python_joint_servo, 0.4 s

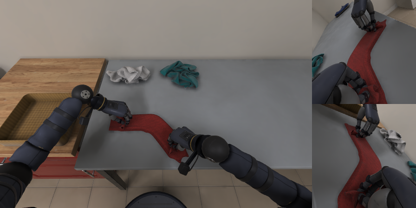R joints 8 40 -47 133 19 -66 23, 359 -81 819, 5 5 -100, 77 63 7, 0, tips 18 49 120, 24 60 126, 4 55 124, -13 51 122, -28 53 109. L joints 26 35 -30 96 77 -79 -59, 473 154 819, 0 -7 -100, -5 100 -7, 0, tips 16 -47 120, 19 -60 126, 4 -57 124, -12 -53 122, -28 -55 110. Torso joints 702. Base. Head 0 52. Camera 125 0 1406, 62 0 -79, 0 -100 0
right.servo_j([0.140, 0.706, -0.814, 2.325, 0.326, -1.151, 0.405])
right.gripper.move(0.000)
right.move_thumb(0.018, 0.049, 0.120)
right.move_index(0.024, 0.060, 0.126)
right.move_middle(0.004, 0.055, 0.124)
right.move_ring(-0.013, 0.051, 0.122)
right.move_little(-0.028, 0.053, 0.109)
left.servo_j([0.448, 0.608, -0.521, 1.673, 1.350, -1.386, -1.023])
left.gripper.move(0.000)
left.move_thumb(0.016, -0.047, 0.120)
left.move_index(0.019, -0.060, 0.126)
left.move_middle(0.004, -0.057, 0.124)
left.move_ring(-0.012, -0.053, 0.122)
left.move_little(-0.028, -0.055, 0.110)
torso.move(0.702)
base.move(0.000, 0.000, 0.000)
head.move(0.002, 0.907)

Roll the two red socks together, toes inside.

right.servo_j([0.125, 0.721, -0.811, 2.337, 0.321, -1.143, 0.409])
right.gripper.move(0.017)
right.move_thumb(0.015, 0.028, 0.124)
right.move_index(0.021, 0.064, 0.125)
right.move_middle(0.004, 0.064, 0.125)
right.move_ring(-0.013, 0.063, 0.121)
right.move_little(-0.028, 0.064, 0.109)
left.servo_j([0.443, 0.618, -0.514, 1.672, 1.359, -1.387, -1.034])
left.gripper.move(0.019)
left.move_thumb(0.015, -0.027, 0.125)
left.move_index(0.021, -0.064, 0.125)
left.move_middle(0.004, -0.065, 0.125)
left.move_ring(-0.012, -0.064, 0.122)
left.move_little(-0.027, -0.065, 0.110)
